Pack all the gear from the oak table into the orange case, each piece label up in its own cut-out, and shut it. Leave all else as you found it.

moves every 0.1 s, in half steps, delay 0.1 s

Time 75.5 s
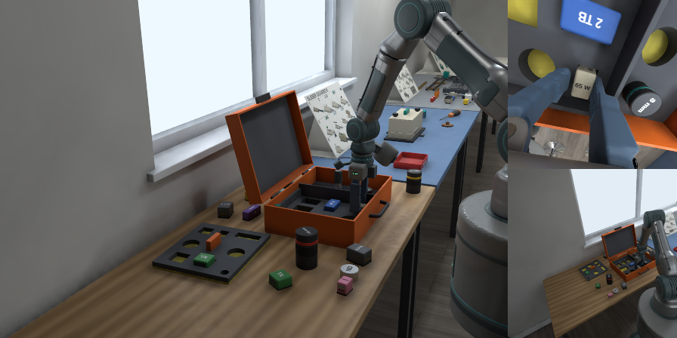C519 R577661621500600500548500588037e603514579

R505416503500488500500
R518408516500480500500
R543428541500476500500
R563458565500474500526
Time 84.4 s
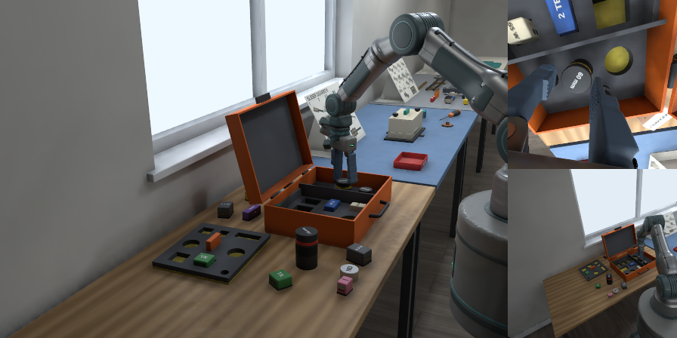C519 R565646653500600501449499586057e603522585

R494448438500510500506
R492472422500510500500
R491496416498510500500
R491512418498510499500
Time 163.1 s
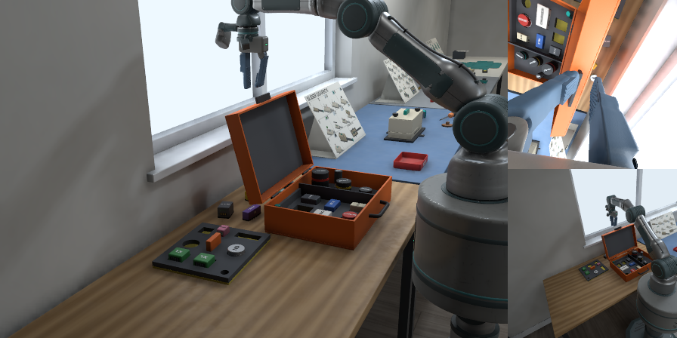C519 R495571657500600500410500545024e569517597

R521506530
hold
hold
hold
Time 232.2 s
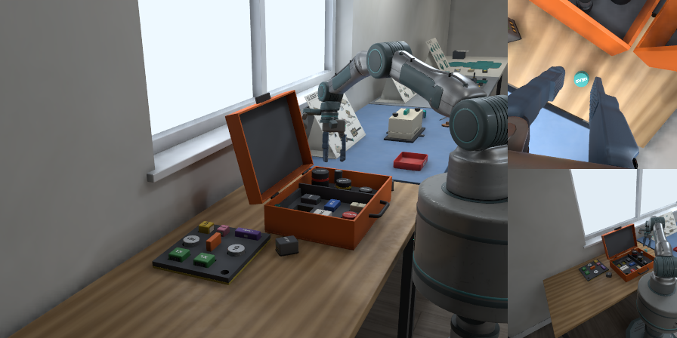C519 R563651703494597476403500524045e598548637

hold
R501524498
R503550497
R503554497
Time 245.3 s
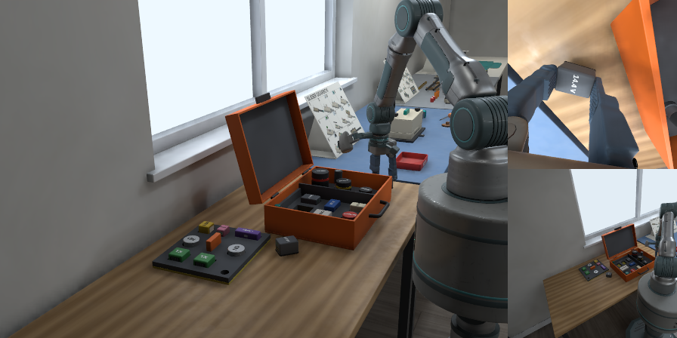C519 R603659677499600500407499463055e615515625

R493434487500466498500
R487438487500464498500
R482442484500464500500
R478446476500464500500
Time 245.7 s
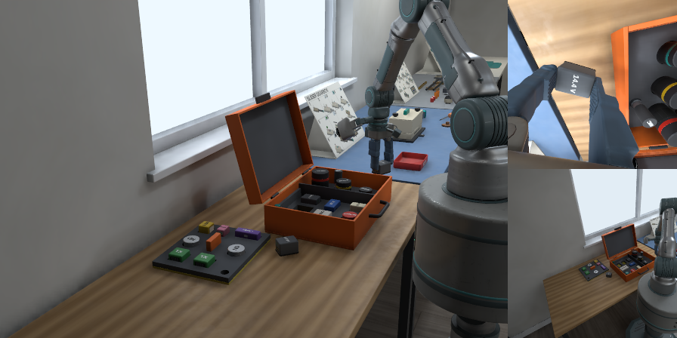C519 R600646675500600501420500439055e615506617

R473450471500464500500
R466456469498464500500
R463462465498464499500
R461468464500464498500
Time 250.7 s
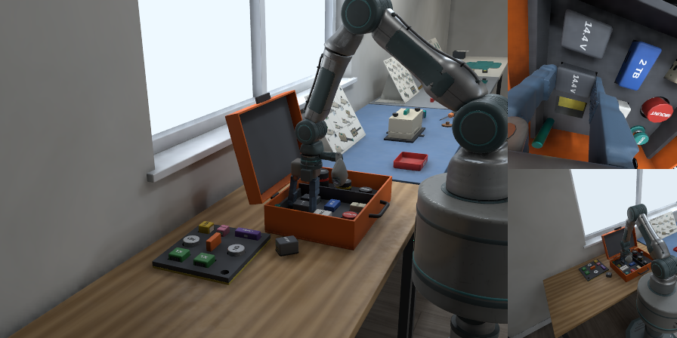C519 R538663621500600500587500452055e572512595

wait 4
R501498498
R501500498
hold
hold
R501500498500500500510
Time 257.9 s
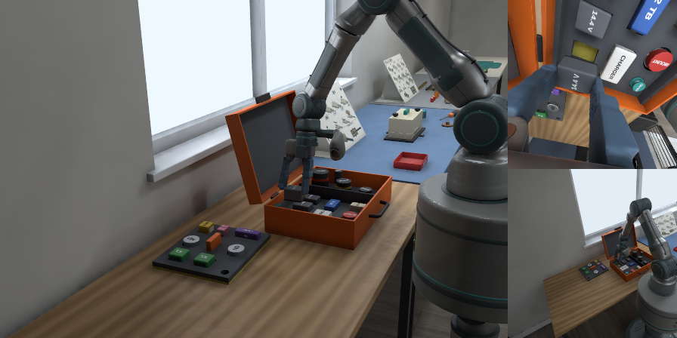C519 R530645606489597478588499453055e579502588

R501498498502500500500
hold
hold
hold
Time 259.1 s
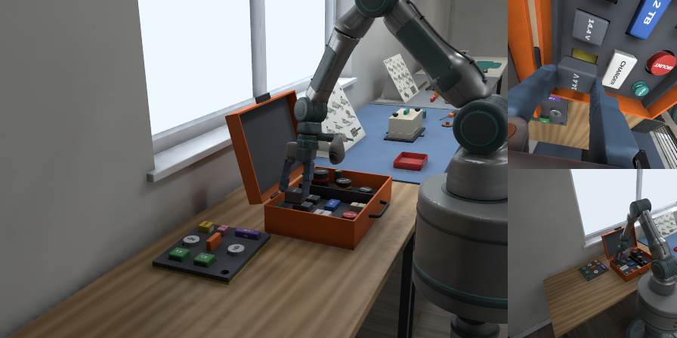C519 R530646606489597479588500452055e578503589

R499548496500502502500
R500532500
R502520500
R502518500
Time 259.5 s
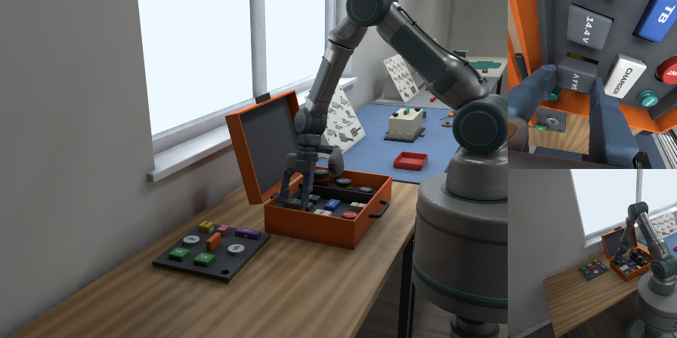C519 R530655606488597479587500451055e573509592

R502526500
R502530500
R501520498
hold
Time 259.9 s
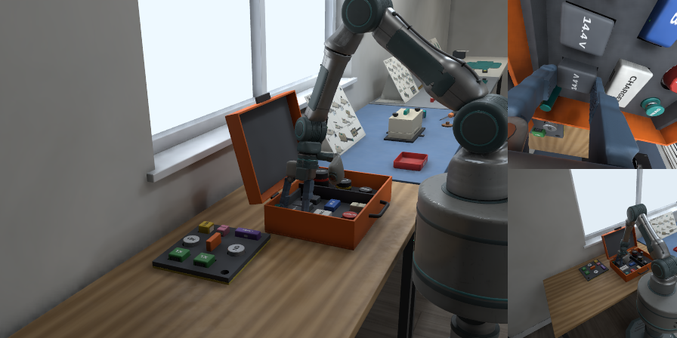C519 R530661606488597479587500451055e571513594

hold
hold
R502498500500500500510
R502498500500500500504
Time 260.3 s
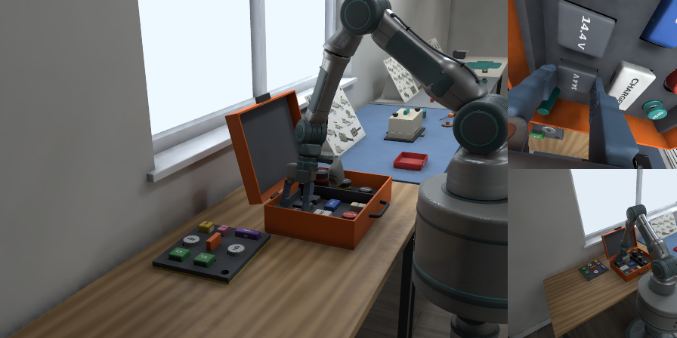C519 R530662606488597479587500451055e571513594

R502494500
R497482503
R500468498
R500436492504500499500
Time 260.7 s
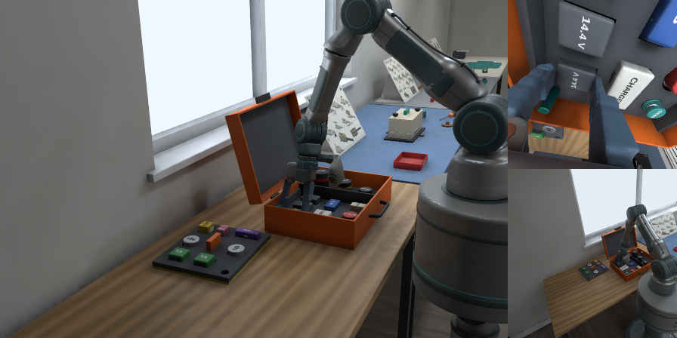C519 R530660606489597479587500451059e572510593

R496408484505498497500
R488412458505498497500
R474436432505498497470
R456466418507498496500
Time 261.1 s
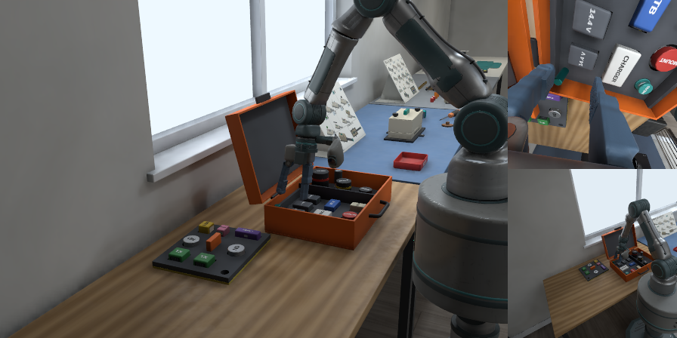C519 R528643600490598483588500452059e578498580

R443488415507498496500
R427498425505498497500
R414498440505498497500
R407498454505498497500
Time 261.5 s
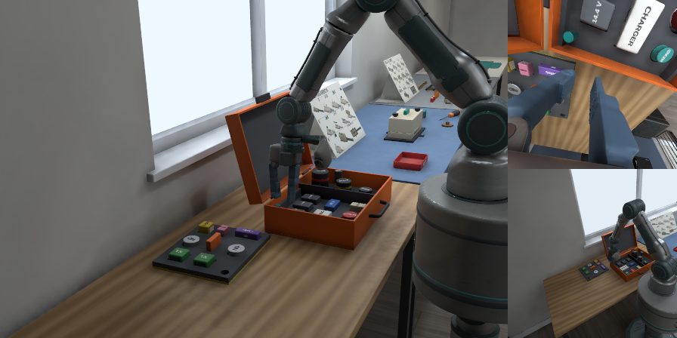C519 R513640583494599488588500453029e570501568

R403496463506496499500
R401498470506496499500
R399500474506498499500
R398504477508498498500
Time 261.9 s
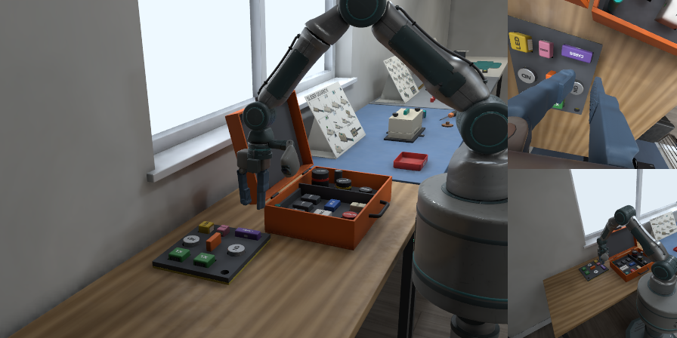C519 R491640575497600493589499455029e558510563

R400510478508498498500
R411532480506498499500
R428548484506498501500
R459534493
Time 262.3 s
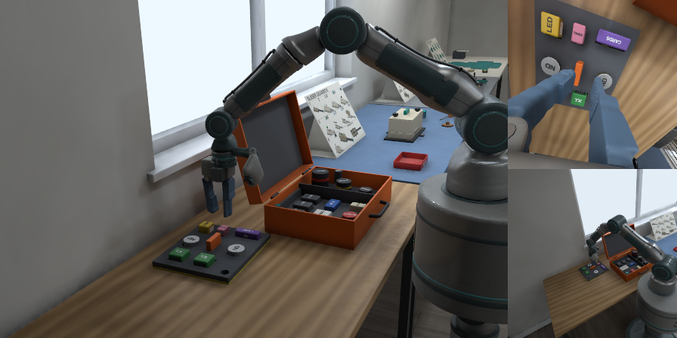C519 R470646570501600499590499457029e546527559

R489508498
hold
R504496501
R502500500500500500500
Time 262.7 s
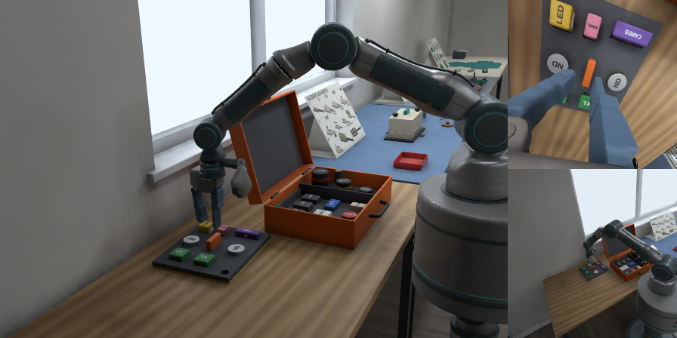C519 R467649570500600500590500457029e545529558

hold
R504514499
R504542499
R504560499
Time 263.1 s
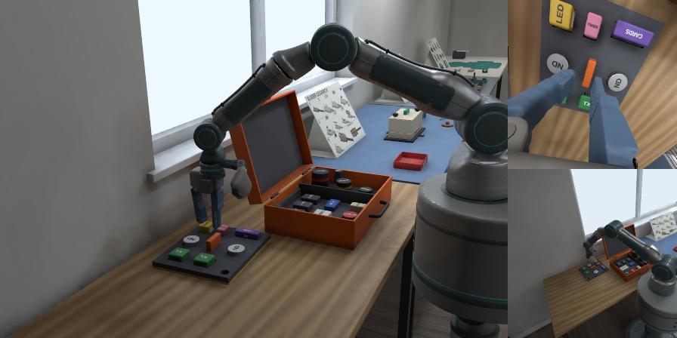C519 R467652569500600500590500457029e543532558

R502560500
R504546499
R504530499
R504514499
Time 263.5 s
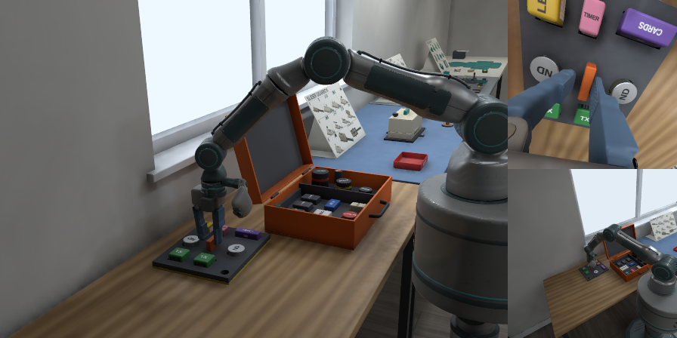C519 R467664569500600500590500457029e540539559

hold
R502496501
R502496501500500500471
hold
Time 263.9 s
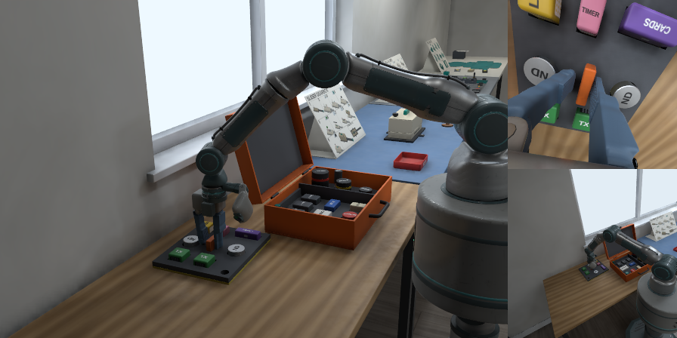C519 R467665569500600500590500457029e540539559

hold
hold
hold
hold
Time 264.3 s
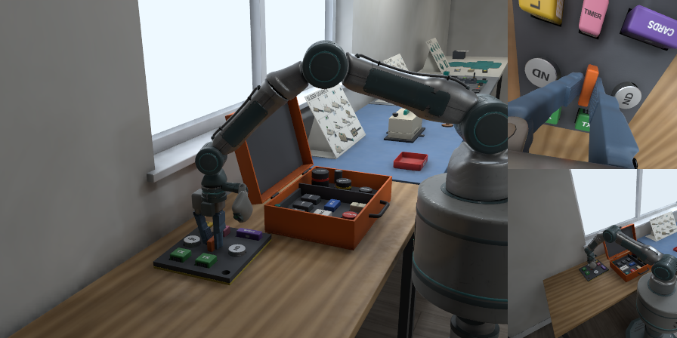C519 R467666569501600500590499457015e540539559

hold
hold
R502494501
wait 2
R506448499500512502500
R509400496500524502500
R516376488500530502500
R526382480500530500500
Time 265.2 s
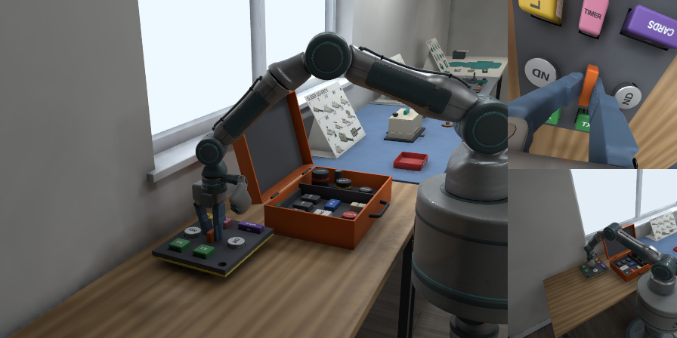C519 R468653569500600500584500446015e546527557

R538394469500532498500
R550406458500532500500
R565426446500532500500
R576444437500532500500
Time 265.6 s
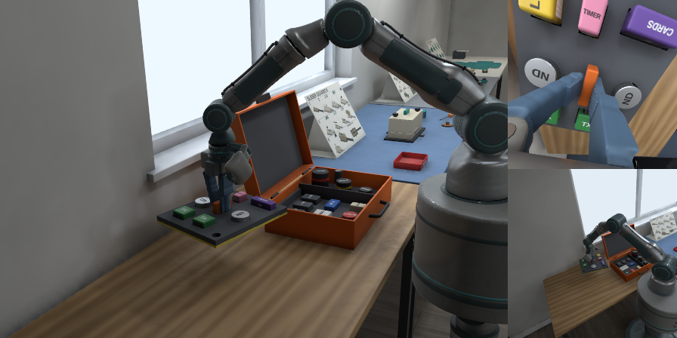C519 R477632561499600500568501427015e557509552

R583466431500532498500
R586482430500532498500
R595490441498532499500
R602492460498530499500
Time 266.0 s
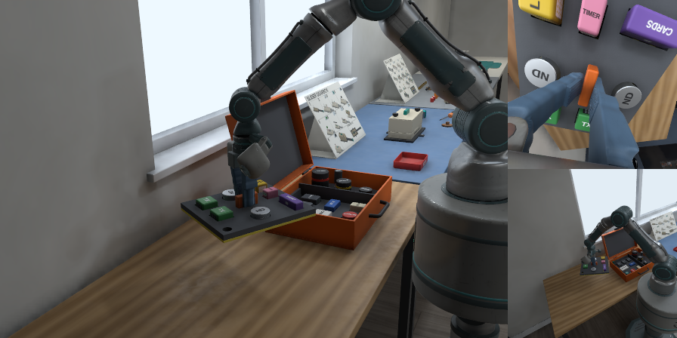C519 R495627546499600500547500412015e569497545

R605494494500530500500
R603496527500532498500
R592496559500534498500
R576494581500532498500
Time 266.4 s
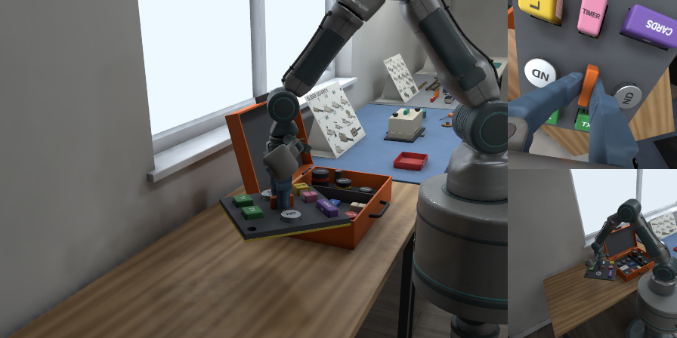C519 R517626547499600499524499403015e582489547

R565494594501532498500
R556494598501532498500
R548496602501532498500
R545496604502532500500
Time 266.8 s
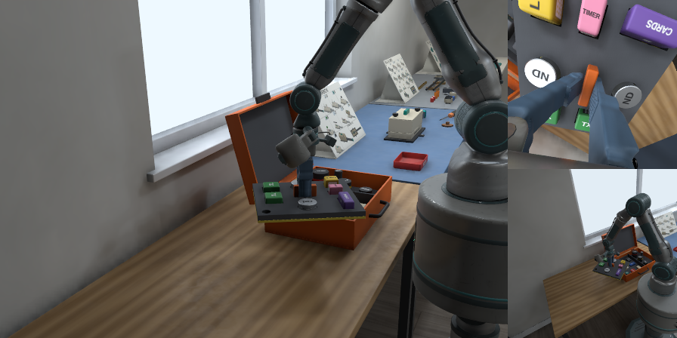C519 R530626567500600498499498400015e588486557

R542498607502532500500
R542498607502532500500
R542504607501532498500
R541512605501532498500
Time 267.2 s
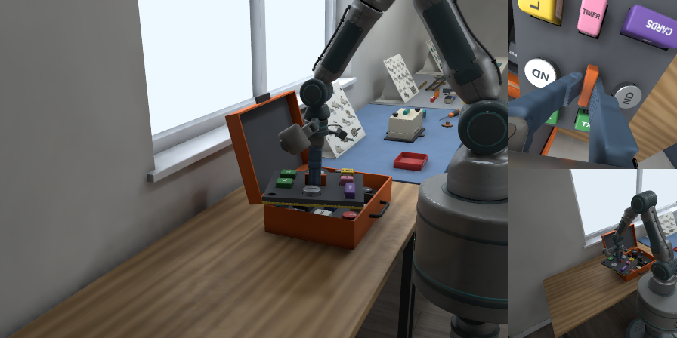C519 R539627590499600498474498403015e591486568

R537528596504534499500
R532540583504530499500
R520528549502518500500
R506508517
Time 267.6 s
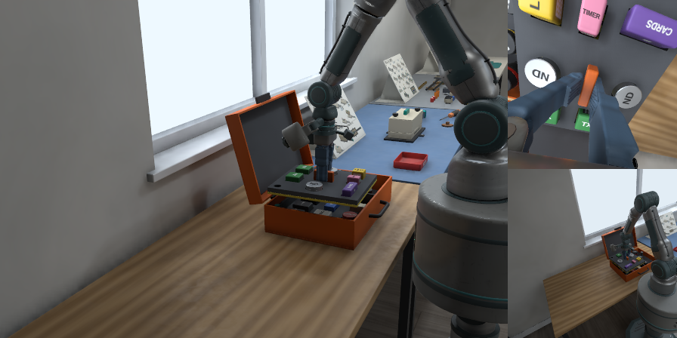C519 R546635609499600498453498412015e590491578

hold
R501494498
hold
R502494500500500498500
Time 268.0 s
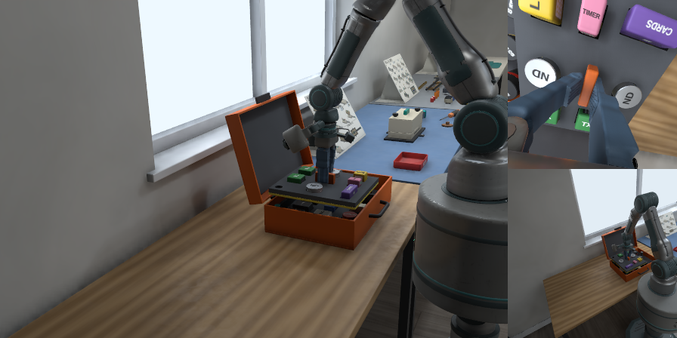C519 R546635609499600499452499412015e590491578

R500502502502500501500
R499514506506500509500
R501520506506500509500
R503518503
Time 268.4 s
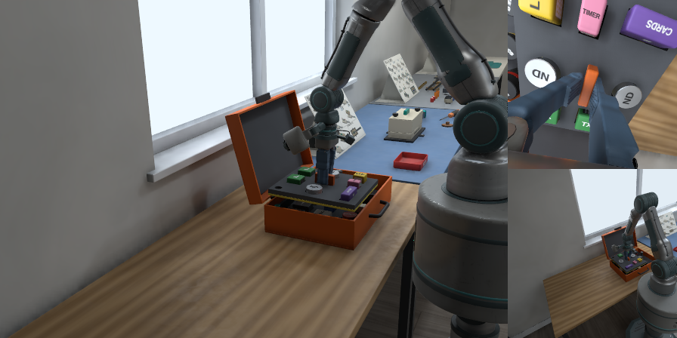C519 R546638611495600502452499412015e589492580

R502514500
R500512500
R503508495
R505500486
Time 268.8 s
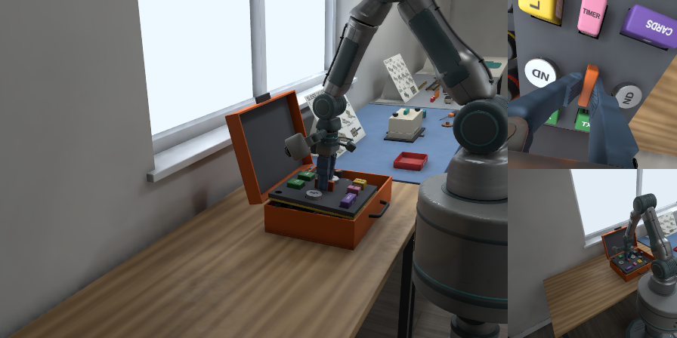C519 R546642611495600502452499412015e586494582

R505498486
R506504490496500493500
R507510494493500489500
R507512494494500491500
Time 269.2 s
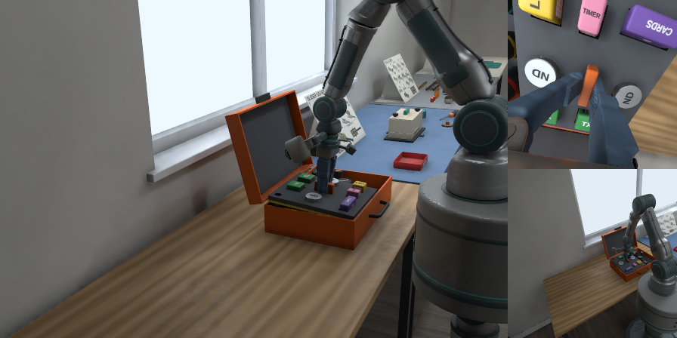C519 R546644610497600501451499413015e584495582

R507516494497500495500
R507520496
R508516498
R508508498
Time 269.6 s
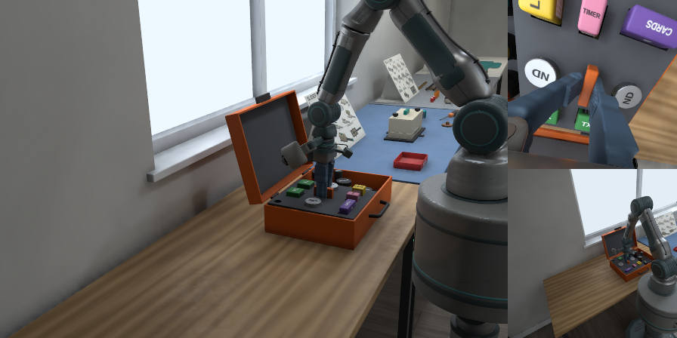C519 R545648610499600499451499413015e581498584

R508504498
R505504497
R505504497
hold
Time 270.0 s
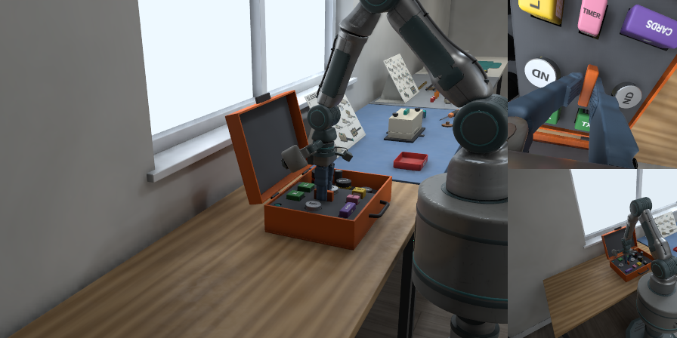C519 R546650610500600499452500413015e580499585

hold
R505504497500500500510
R505504497500500500508
hold
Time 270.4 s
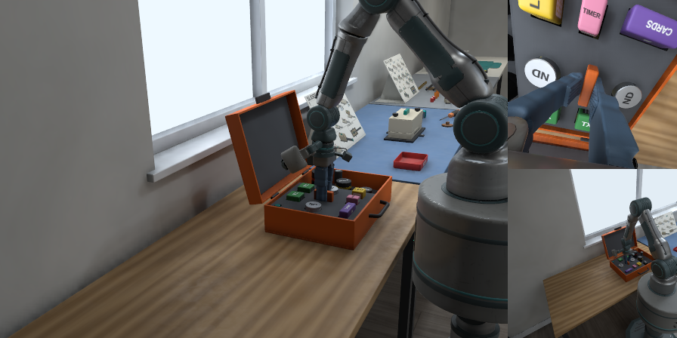C519 R546650610500600499452500413016e580500585

hold
hold
hold
R501490498
R501478496
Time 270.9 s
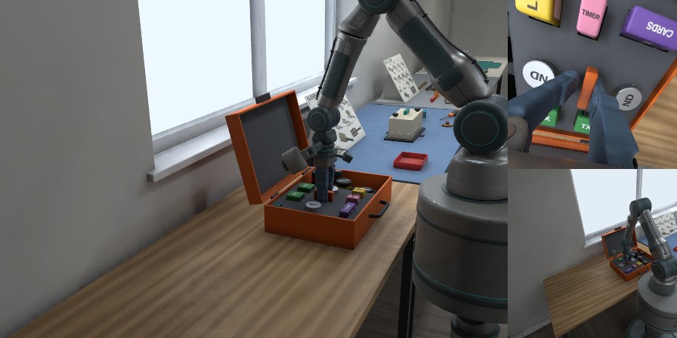C519 R546650610500600499452500413023e580499585

R501454494500504500500
R501422496500512500500
R501400498500522500500
R502396500500530500500
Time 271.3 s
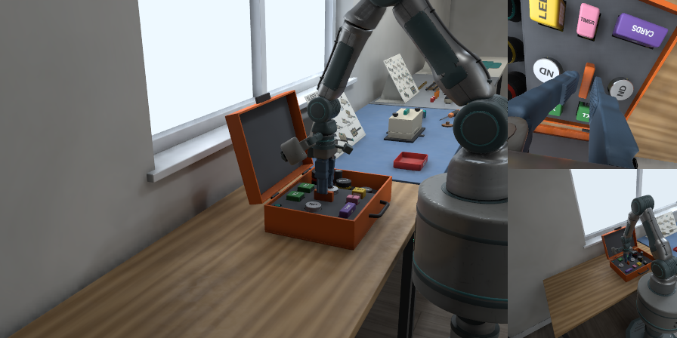C519 R546638609500600500446500416023e589491578

R502396500500534500500
R502396500498536500500
R500396500498536499500
R500396500500536498500
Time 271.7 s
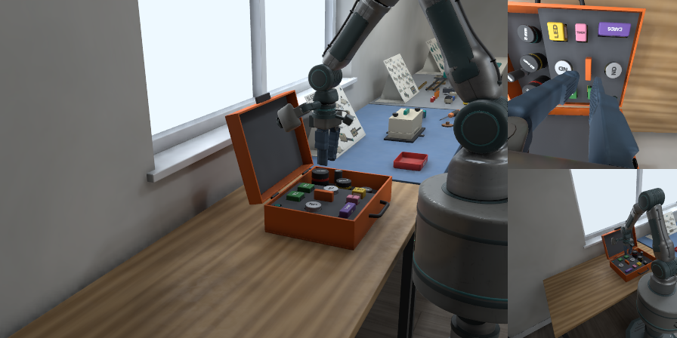C519 R546615609499600499426499433023e602482569

R497398503500536500500
R492398508500536500500
R484400518500536498500
R475404526500536498500
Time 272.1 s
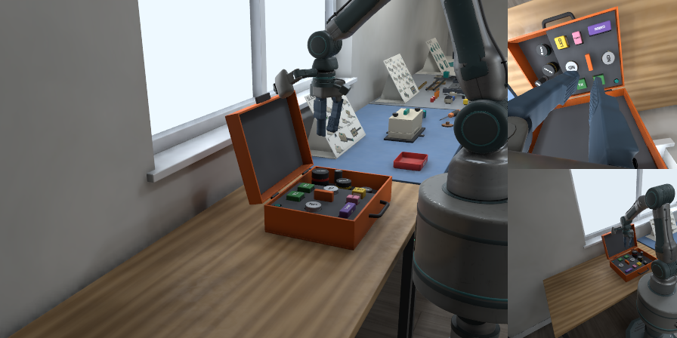C519 R544593611500600500411500455023e611478563

R467412536500534500500
R458422547500534500500
R448438557500536500500
R439454566500536500500
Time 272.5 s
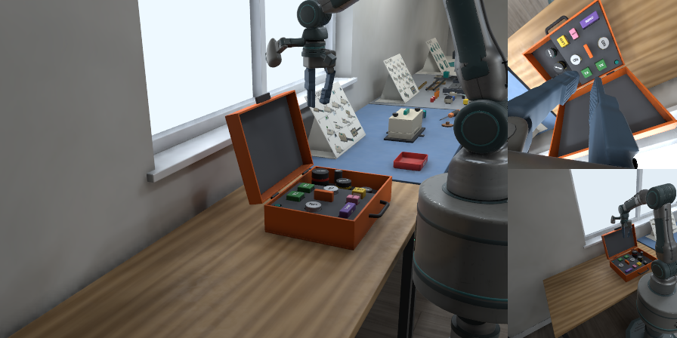C519 R536575619500600500402500480023e607480566

R434470569500536500500
R431484572500536500500
R431492574500536500500
R431498576500536502500
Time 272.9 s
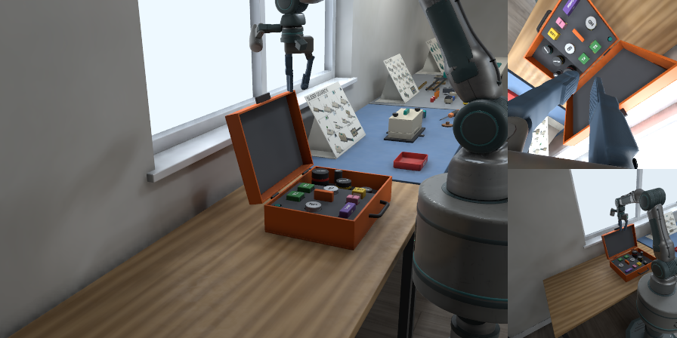C519 R521569635501600499400501508023e593489578

R431502576502536501500
R431504576502534501500
R432510571502534501500
R436516568502534501500
